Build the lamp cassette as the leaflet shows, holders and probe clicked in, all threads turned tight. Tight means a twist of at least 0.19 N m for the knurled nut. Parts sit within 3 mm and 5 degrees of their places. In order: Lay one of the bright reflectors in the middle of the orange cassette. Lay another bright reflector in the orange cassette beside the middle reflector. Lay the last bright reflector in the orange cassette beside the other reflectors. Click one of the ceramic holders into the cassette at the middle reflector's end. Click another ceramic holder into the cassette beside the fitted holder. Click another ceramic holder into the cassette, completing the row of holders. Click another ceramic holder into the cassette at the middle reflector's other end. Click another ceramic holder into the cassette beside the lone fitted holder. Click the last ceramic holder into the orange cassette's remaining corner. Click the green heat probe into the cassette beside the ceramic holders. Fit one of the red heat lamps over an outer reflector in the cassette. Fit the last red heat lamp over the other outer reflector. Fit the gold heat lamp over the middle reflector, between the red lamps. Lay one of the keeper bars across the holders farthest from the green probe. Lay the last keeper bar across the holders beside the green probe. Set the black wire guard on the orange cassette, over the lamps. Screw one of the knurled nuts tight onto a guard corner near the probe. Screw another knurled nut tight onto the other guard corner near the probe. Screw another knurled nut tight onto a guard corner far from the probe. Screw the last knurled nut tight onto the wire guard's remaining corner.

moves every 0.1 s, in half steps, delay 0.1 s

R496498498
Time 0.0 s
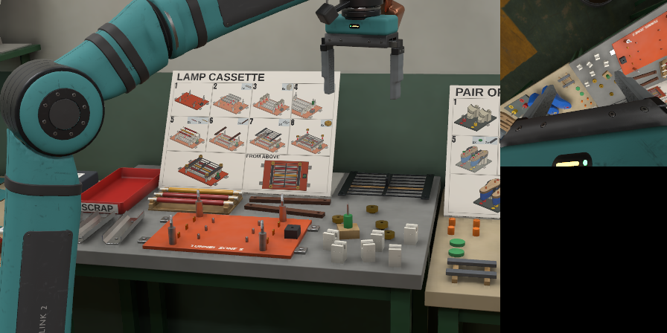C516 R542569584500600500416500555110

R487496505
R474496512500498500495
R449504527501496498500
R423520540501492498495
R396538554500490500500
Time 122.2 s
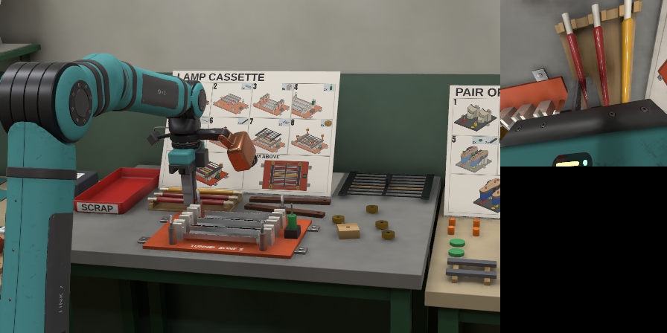C516 R459645678500600500526500597011

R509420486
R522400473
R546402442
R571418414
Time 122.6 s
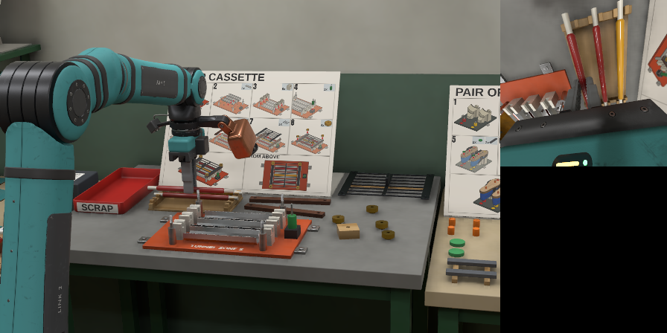C516 R460636677500600500525500597012

R591450391500502500505
R601476378
R601504380
R590524393
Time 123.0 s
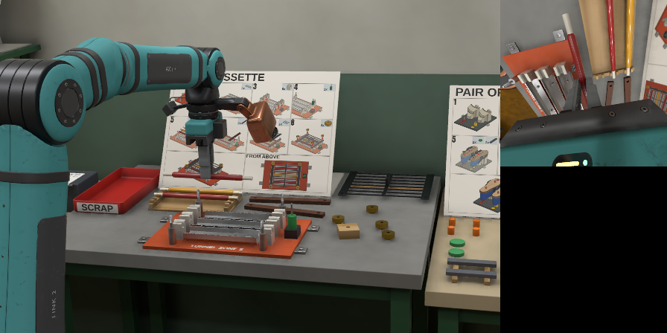C516 R474626660500600500526500597011

R565540421
R540544450
R519534476
hold
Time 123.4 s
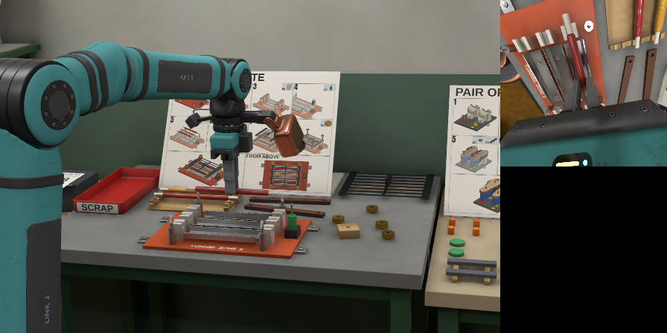C516 R484632648500600500526500596011

hold
R499500497
hold
hold
hold
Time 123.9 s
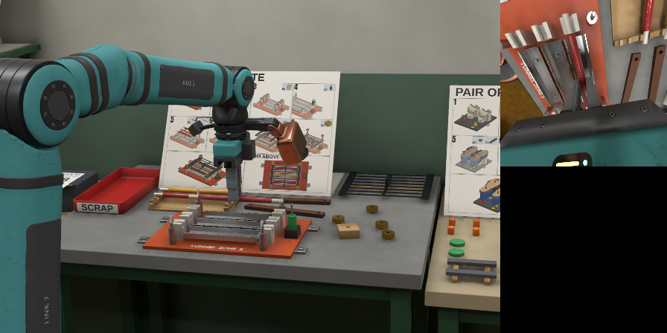C516 R485634647500600500526500596011

hold
R498498499
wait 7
R499510497
R499520497
R499526497
R499522497
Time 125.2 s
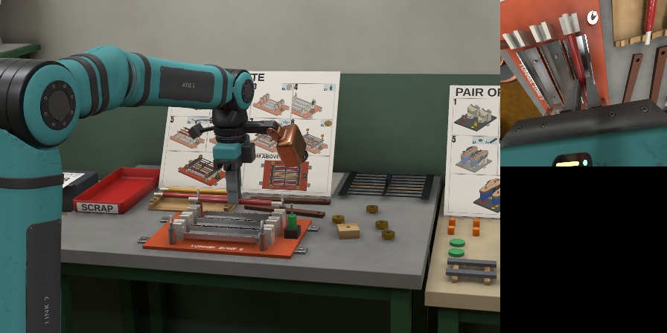C516 R485636647500600500526500596011

R499516497
R499510497
R500508500
R500510500
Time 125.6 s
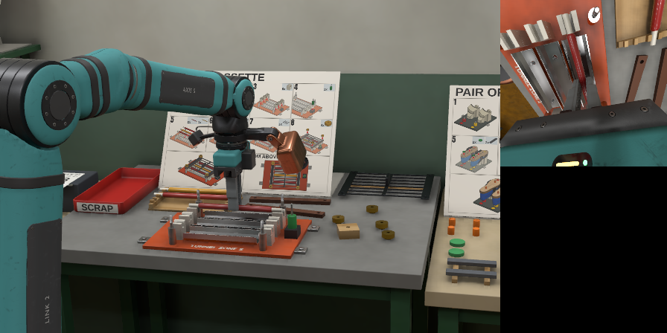C516 R484639647500600500526500596011

R500514500
R499518497
R499514497
hold
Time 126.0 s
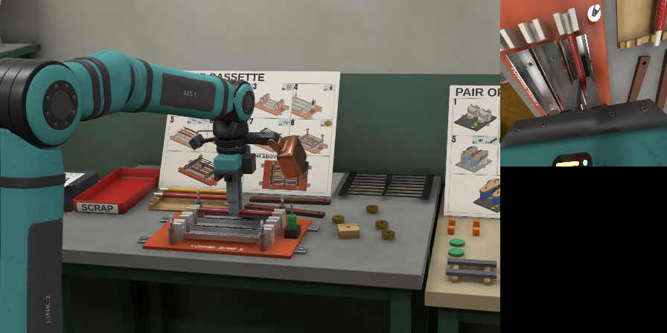C516 R485641647500600500526500596011

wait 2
R499482497
R499460497
R499440497
R499434497
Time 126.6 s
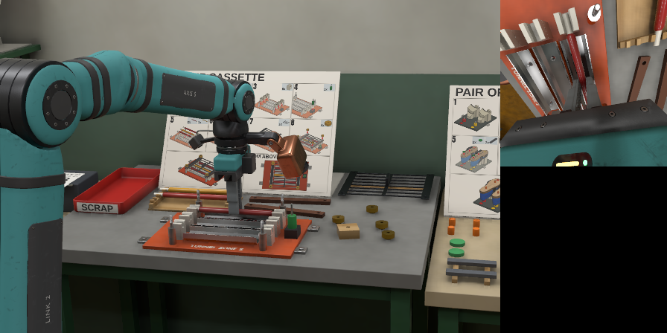C516 R485638647500600500526500596011

R498460499
R498490499
R498506499
hold
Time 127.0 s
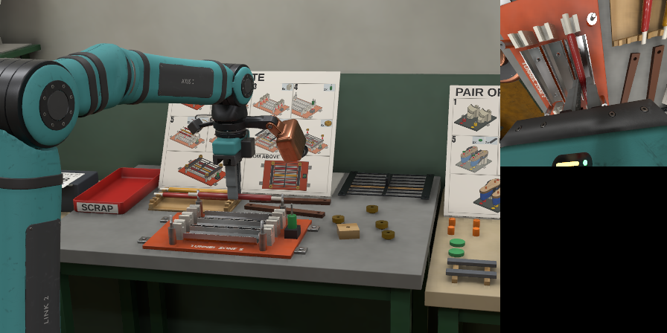C516 R484633647500600500526500596011

R499502497
hold
hold
hold
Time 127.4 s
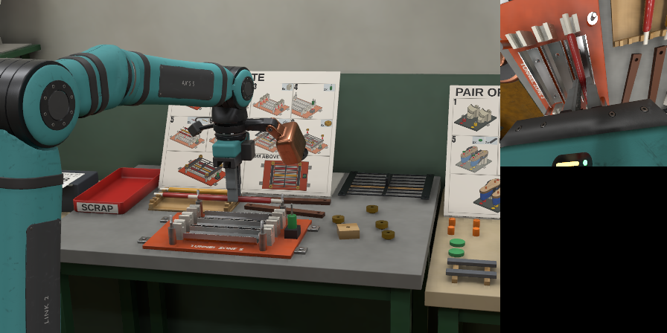C516 R484634647500600500526500596011

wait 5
R501508498
R501520498500502500500
R501524498
R500522500
R498514499
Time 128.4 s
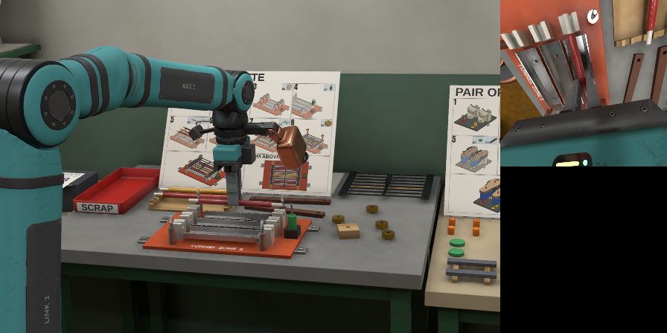C516 R485637647500600500527500596011

R498510499
R499508497
R499510497
R499514497
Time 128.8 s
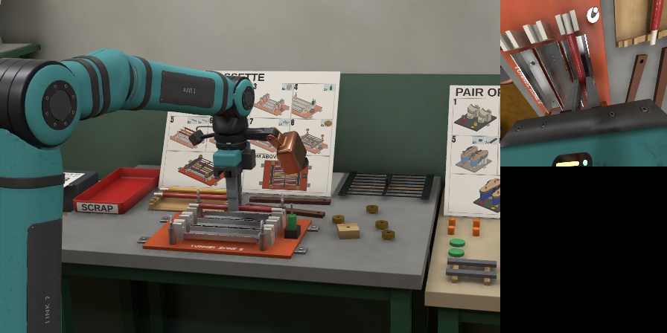C516 R485639647500600500527500596011

R498518499
R498514499
hold
hold
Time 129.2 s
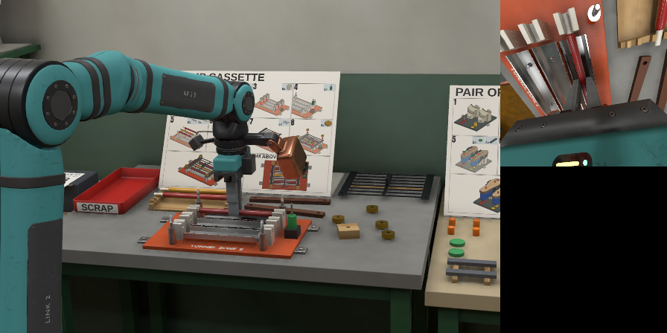C516 R484641647500600500527500596011

R501482498
R501460498
R499438497
R499434497
R499460497
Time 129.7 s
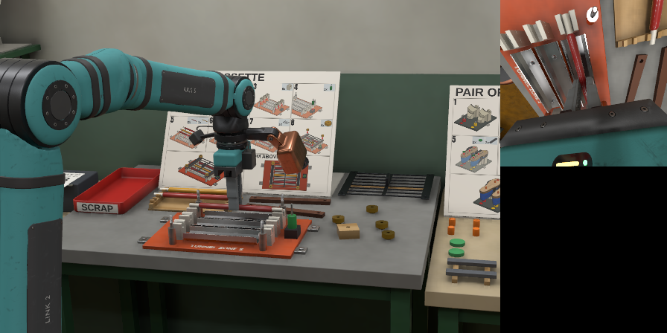C516 R485636647500600500527500596011

R498490499
R498506499
hold
R499502497
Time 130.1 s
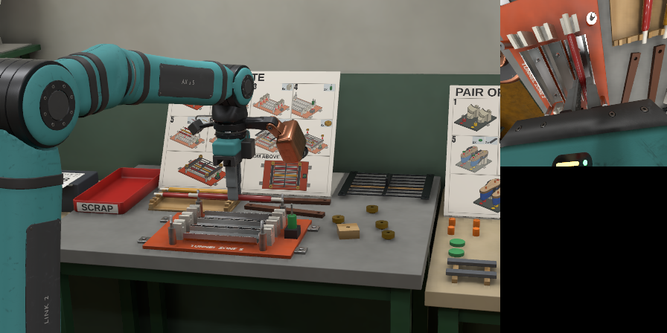C516 R484633647500600500527500596011

hold
hold
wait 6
R501510498
R501520498
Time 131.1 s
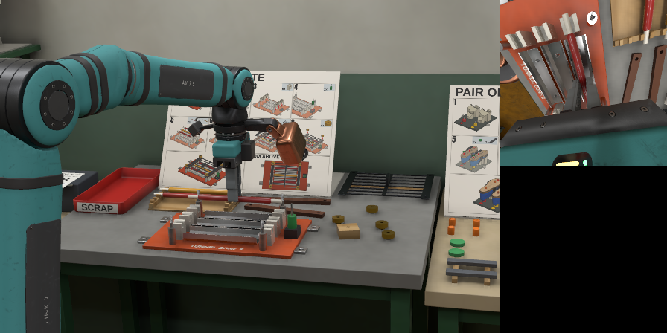C516 R484634647500600500527500596011

R501526498
R498522499
R498514499
R498510499
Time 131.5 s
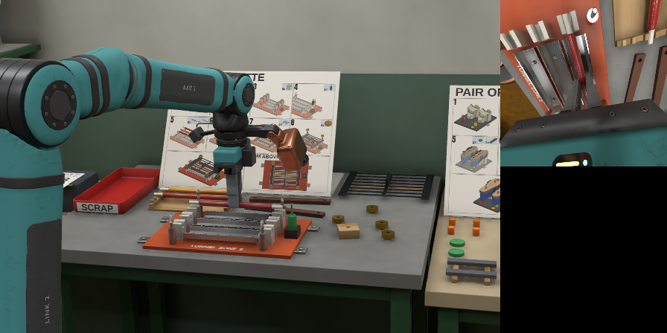C516 R485638647500600500527500596011

R499508497
R499510497
R499514497
R501516498
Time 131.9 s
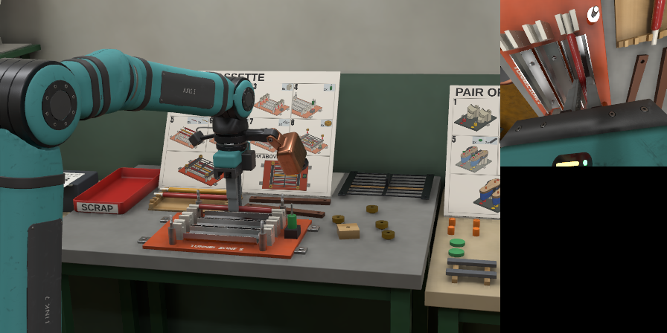C516 R485639647500600500527500596011

R498514499
hold
hold
hold
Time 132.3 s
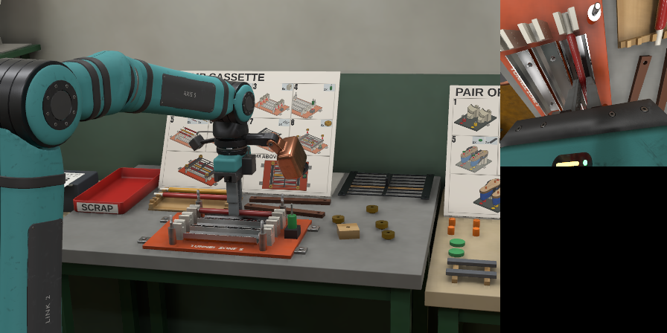C516 R485641647500600500527500596011

R499482497
R499460497
R499438497
R499434497
R498460499
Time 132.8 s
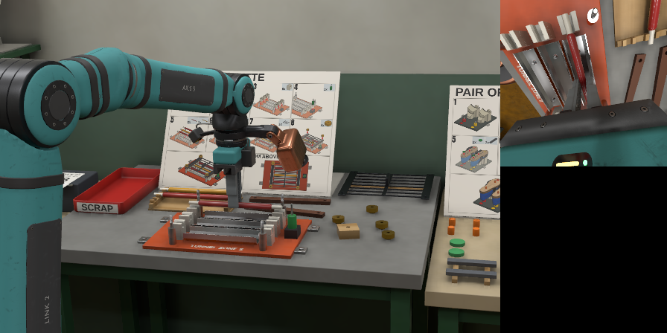C516 R485634647500600500527500596011

R500490500
R500506500
R501508498
R499502497
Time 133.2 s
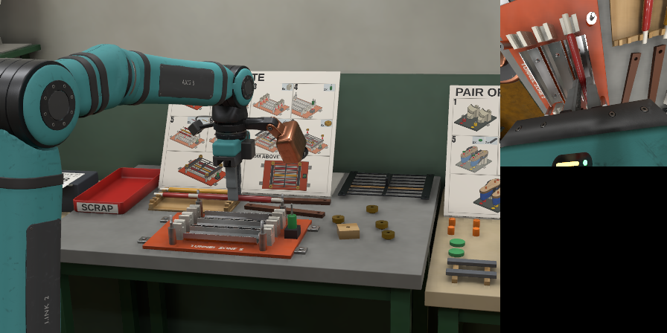C516 R485633647500600500527500596011

hold
hold
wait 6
R499508497
R499520497
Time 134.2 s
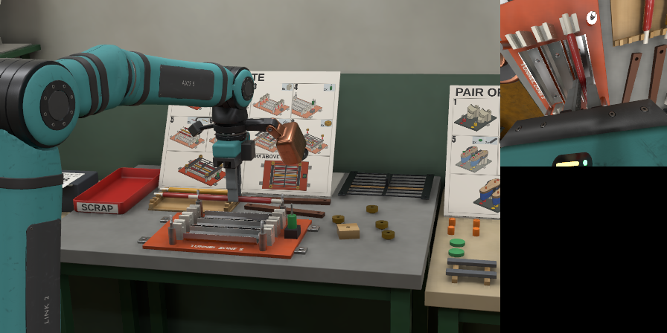C516 R485634647500600500527500596011

R501526498
R500524500
R500516500
R498510499
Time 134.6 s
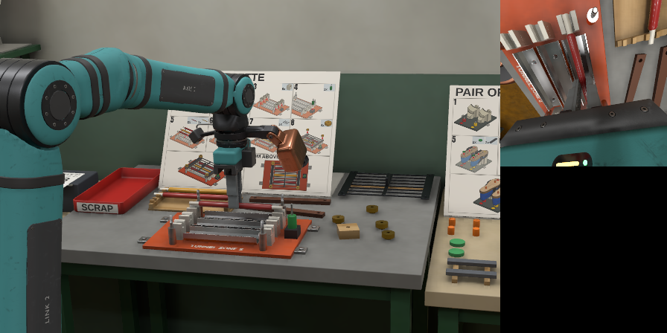C516 R485638647500600500527500596011

R499508497
R499508497
R499514497
R498516499
